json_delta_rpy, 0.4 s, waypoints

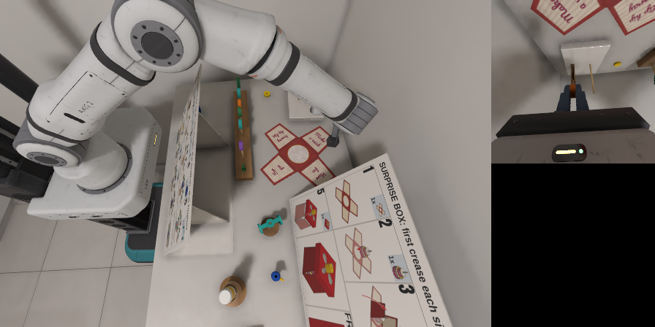R 705 182 120, 3 77 -64, -100 4 -1, 9. Camera 504 -273 636, -6 44 -90, 100 -1 -7

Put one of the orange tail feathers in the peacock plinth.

{"arm": {"position": {"x": 0.0, "y": 0.1, "z": -0.2}, "grip": 0.22}}
